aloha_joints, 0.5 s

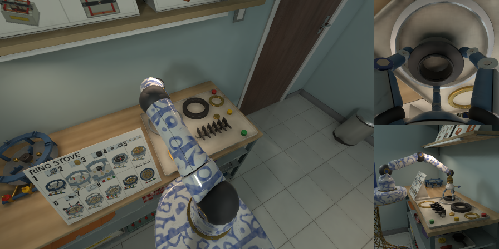R joints -10 66 -27 66 31 55 128, 647 -44 838, -1 0 -100, -86 -52 1, 102, tips 0 -59 147, 50 28 147, -53 30 147. Torso joints 582. Base. Camera 8 117 1599, 55 -28 -79, -46 -89 0
[-0.176, 1.148, -0.478, 1.159, 0.537, 0.962, 2.231, 0.72, 0.000, -0.059, 0.147, 0.050, 0.028, 0.147, -0.053, 0.030, 0.147, 0.582, 0.000, 0.000, 0.000]

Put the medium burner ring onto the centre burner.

[-0.257, 1.078, -0.517, 1.024, 0.496, 1.158, 2.373, 0.62, 0.000, -0.030, 0.144, 0.013, 0.008, 0.139, -0.013, 0.008, 0.139, 0.583, 0.000, 0.000, 0.000]
